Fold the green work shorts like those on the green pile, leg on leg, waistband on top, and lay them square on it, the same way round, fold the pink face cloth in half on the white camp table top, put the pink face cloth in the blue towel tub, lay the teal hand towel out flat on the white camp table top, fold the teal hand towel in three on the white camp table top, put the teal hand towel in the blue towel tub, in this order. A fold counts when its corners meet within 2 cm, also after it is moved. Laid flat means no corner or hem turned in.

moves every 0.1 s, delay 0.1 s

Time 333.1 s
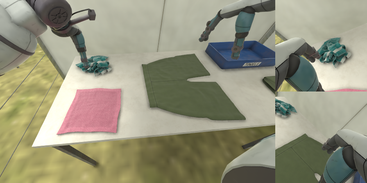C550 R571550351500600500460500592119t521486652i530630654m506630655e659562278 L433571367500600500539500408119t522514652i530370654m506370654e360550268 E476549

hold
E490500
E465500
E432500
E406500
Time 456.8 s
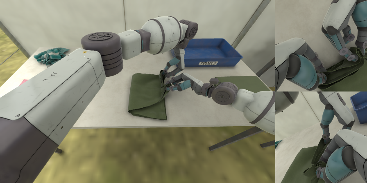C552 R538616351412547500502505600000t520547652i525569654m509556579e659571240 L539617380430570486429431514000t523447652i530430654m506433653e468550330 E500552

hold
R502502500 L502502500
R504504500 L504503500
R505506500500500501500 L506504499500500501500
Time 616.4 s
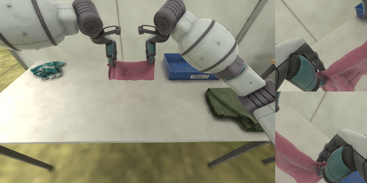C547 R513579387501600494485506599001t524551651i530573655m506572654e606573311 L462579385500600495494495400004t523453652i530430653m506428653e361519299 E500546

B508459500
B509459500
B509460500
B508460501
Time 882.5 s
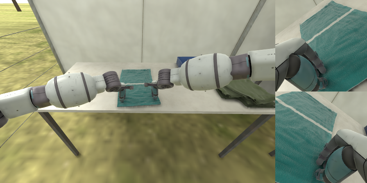C540 R526631398500600500501500600011t521542653i530573654m506574654e612525312 L470631393500600500499500400011t521458653i530426654m506426654e371566304 E500539

R500501500
L500501501t500496499i500502500
R500502500 L500502501t499506502i500496502m500498501
R500500500 L500500500
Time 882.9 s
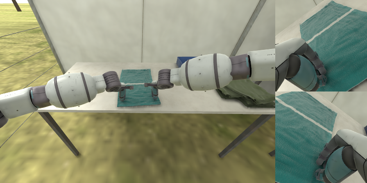C540 R526631398500600500501500600011t521542653i530573654m506574654e612525312 L470631394500600500499500400001t522451651i530431653m506428653e371566304 E500539

hold
Lt500504501
Lt500502500
Lt500501500
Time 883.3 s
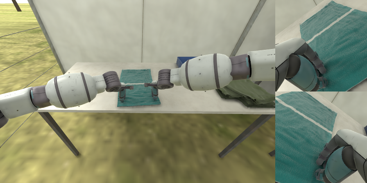C540 R526631398500600500501500600011t521542653i530573654m506574654e612525312 L470631394500600500499500400011t521458653i530427654m506426654e371566304 E500539

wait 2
R500501500 L500501500
R500502500
L500502500
R500501500
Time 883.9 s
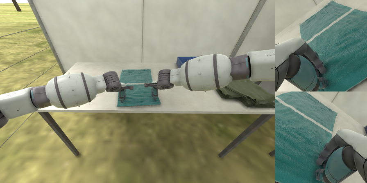C540 R526632398500600500501500600011t521542653i530573654m506574654e612526312 L470631394500600500499500400011t521458653i530427654m506426654e371566304 E500539

R500502500 L500502500
hold
R500502500
R500502498 L500501498i500499500
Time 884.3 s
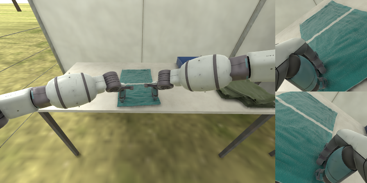C540 R526632398500600500501500600011t521542653i530573654m506574654e612526312 L470632394500600500499500400011t521458653i530427654m506426654e371566304 E500539

R499502494 L499502495
R499501490t500500501 L499502492m499500501
R499501488 L499501491t500500501
R499502489 L499502491
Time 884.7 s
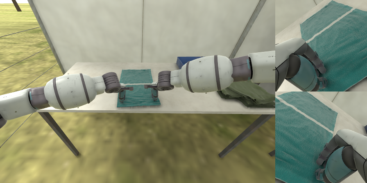C540 R525632395500600500501500600011t521543653i530574654m506574654e613526311 L469632391500600500499500400011t521457653i530426654m506426655e370566304 E500539

R499502489 L499502492t500501501
R499502489 L499502492
R499502490t500498500m500501500 L500502491i500500501
R499502489 L500502491t500502500
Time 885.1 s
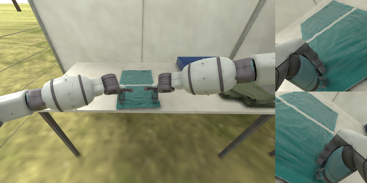C540 R525632391500600500501500600010t521544653i530574654m506574654e615527310 L469631388500600500499500400010t521457654i530426654m505426655e368567302 E500539

R499502489 L499502492m501500500
R499501489t500498500 L499502492m501500499
R499502489t500498500 L499502491t500502500
R499502489 L499502491
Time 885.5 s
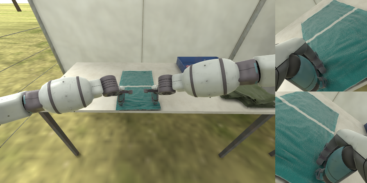C540 R525632386500600500501500600011t521543653i530574654m506574654e616527309 L468631385500600500499500400011t521458653i530426655m506426654e367567301 E500539

R499501489m501499500 L499502491i500500499
R499502490 L499502492
R499502490 L499501492
R499502489 L499501492
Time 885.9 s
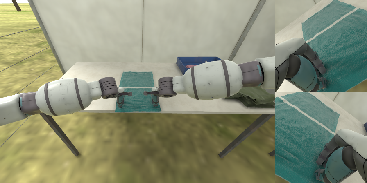C540 R524632382500600500501500600011t521542653i530574654m507574654e618528308 L468632381500600500499500400011t521458653i530426654m506426654e365568299 E500539

R499502489t501498501m499500500 L499502491
R499501489 L499502491
R499502489 L499502492i499500500
R499502492 L500502494
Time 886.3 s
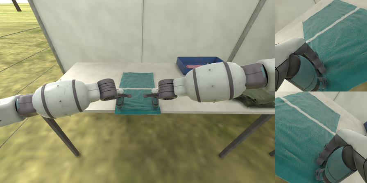C540 R524632377500600500501500600012t522542653i530574654m506574654e620528307 L467632377500600500499500400011t521458653i530426654m506426654e363568297 E500539

Lt501501500
Rt499499500 Lm499500501
hold
Rm500500501 L500501500i501500501
hold
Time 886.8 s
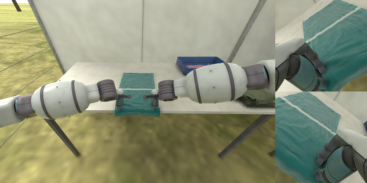C540 R523632376500600500501500600012t522542653i530574654m506574654e620528306 L468632376500600500499500400012t522458653i529426654m506427654e363568297 E500539

Rm500501501
hold
Rt499500500 Lt499499500m500499500
Li500499500
hold
Ri500500501 Lm501499500
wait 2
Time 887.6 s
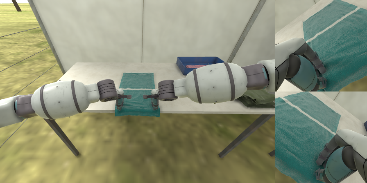C540 R523632376500600500501500600011t521542653i530574655m506574655e620528306 L467632376500600500499500400011t521458653i530426655m506426654e363568297 E500539

Rm501501500 Li500499499
hold
hold
Rt499500500i501501499m500501500
Lm499500500
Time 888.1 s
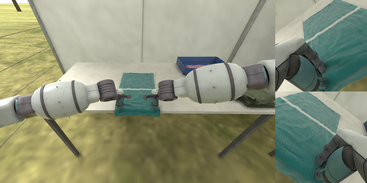C540 R523632376500600500501500600011t521542653i530573655m507574654e620528306 L467632376500600500499500400012t521458653i530426654m506426654e363568297 E500539

R501501500i501502499m499502500 L499500500t500501501i500499501
R502498499502500500500 L498498499502500500500t500501500
R503494498505500500500t500498500i500503500m499503500 L496495498505500500500t500503500i500498501m500498501
R504492496506500500500i499501500m500502500 L495492497506500500500t500502500
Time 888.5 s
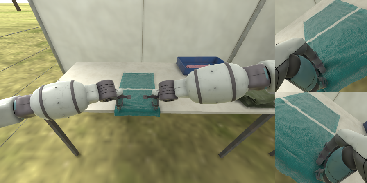C540 R524632375500600502501498600013t521542653i531575654m506575654e621528306 L467631376500600502499502400013t521458653i530425655m505426654e363568296 E500539

R503490495507500500500t500498500i499501500 L495490496506500500500t500502500i500499500m500498500
R503491495507500499500e506499495 L495491495507500500500
R503492495507500499500t500498500i500501500m500501500e506500495 L495493495507500500500t500501500i500499500m500498500
R502494494508500500500e506503495 L496495494508500500500t500501500m500498500
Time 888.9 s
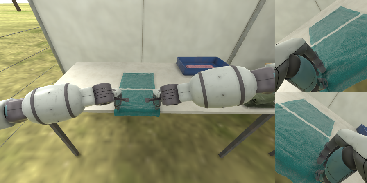C540 R525628374500599512501488599016t521540653i530576654m506577654e624529303 L465627375500599512499512401016t521460653i530424655m505424655e359568293 E500539

R502496492509500500500t501497500i500503500m500502500e507504495 L498497493509500500500t500502500i500498500
R501499490510500500500 L499500491510500501500t500503500i500498500m500498500e493506491
R501500490512500500500t500498500m500502500 L499500490512500500500t500502500e494506490
R500502488513500500500t500498500i500502500m500502500 L500501488514500500500t501503500i500497500m500497500
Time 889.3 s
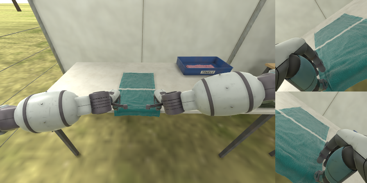C540 R526626371500597526501474597021t521537653i530579654m506579654e627531301 L464626372500597526499526403021t521463653i530422655m505421655e356570289 E500539

R500504486514500499500t500497500i500502500m500502500 L500504486514500500500t501501500i500499500m500499500
R499502485515500499500t500497500i500503500m500503500 L500502485515500500500t500503500i500497500m500497500
R500503484515500500500e500521499 L500503484515500500500t500501500i500499500m500499500
R500504483516500500500t500497500i500503500m500503500e499522500 L500504483515500500500t500504500i500496500m500496500
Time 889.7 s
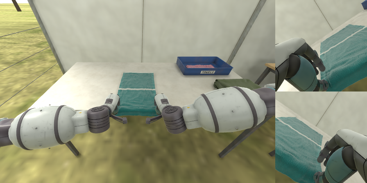C540 R526626366501589545500455589027t521534653i530582654m506582654e629539300 L464626367500589546499546411026t521465653i530419655m505419655e353575283 E500539

R500504483516500500500e497526500 L500504483516500500500t500501500i500499500m500499500
R500505484516500500500t500496500i500503500m500503500e500535496 L500505484516500500500t500504500i500496500m500496500
R500506485517500500500t500498500e502542492 L500505485517500500500t500501500i500499500m500499500
R501508486518501499500t500497500i500504500m500504500e501545491 L500506486518500500500t500505500i500496500m500496500
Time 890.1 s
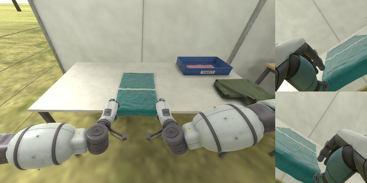C540 R526626360500576565501435576033t521531653i530585654m506585654e629549299 L464626361501576565499565424031t521468653i530416655m505416655e352582277 E500539

R500509487519500499500i500502500m500502500e500546489 L500508487519500500500t500501500i500499500m500499500
R500512487519500500500t500496500i500503500m500503500e500551484 L500513487519500500500t500504500i500496500m500496500
R500516487519500500500t500498500e499554480 L499516487519499500500t500501500i500499500m500499500
R501518488520500500500t500496500i500503500m500503500e497553478 L500518488519500500500t500504500i500496500m500496500
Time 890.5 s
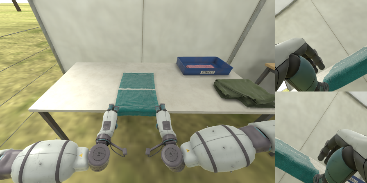C540 R526629355501556583501417556039t521528653i530588654m506588654e629569294 L463629356501556583500583444037t521471653i530413655m505413655e353590272 E500539

R500519489520500499500t501498500e495551477 L500519489519500501500t500501500i500499500m500499500
R500520491520500499500t501497500i500503500m500503500e494549477 L500519492520500501500t500504500i500496500m500496500
R500519494519500500500e492544478 L500518495519500500500t500501500i500499500m501499500
R501516498517500500500t500497500i500502500m500502500e491536481 L500515499516499500500t500504500i500497500m501497500
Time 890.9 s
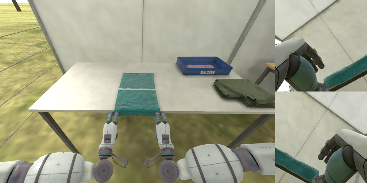C540 R526635351501528596501404528046t522525653i530591654m506591654e627594282 L463636352501527596499596473044t521474653i530409655m505409655e359602270 E500539

R500513501515500500500i500502500m500502500e491529485 L500513501514499500500t501501500i500499500m500499500
R500513504512500499500e491526487 L500512505512500500500t501503500i500497500m500498500
R500512507511500499500t500498500e491522490 L500510508511500500500t500501500i500499500
R500508509510500500500t500499500e490517495 L500508509510500500500t500503500i500498500m500498500
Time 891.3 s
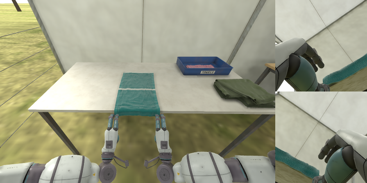C540 R526639352502511599500401511050t521523653i530593654m505593654e624603278 L463639353501510599500599490048t521476653i530408655m506408655e363607271 E500539

R500506510509500500500e491514496 L500506509509500500500t500502500
R501503510e495510494 L500503510
R500501509e498506495 L500500510
R500500509 L500499510
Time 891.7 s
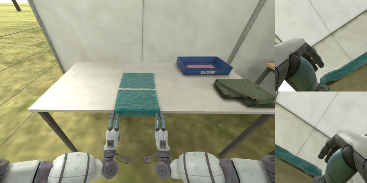C540 R526641356501500600500400500051t521522653i530593654m505593654e620610275 L464641357501500600500600500051t521478653i530406655m506406655e368610273 E500539

R500500509 L500500509
R500499511 L500500510
R500500511 L500501510
R500500510 L500500510e504498506
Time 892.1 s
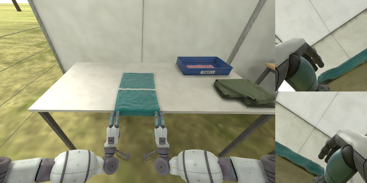C540 R526641360501500600500400500051t521522653i530593654m505593654e620610275 L464641361501500600500600500051t521478653i530406655m506406655e369610275 E500539

R501500509 L500500510e503497507
R501500509 L500500510
R500501509 L500501509
R500500508 L500499508
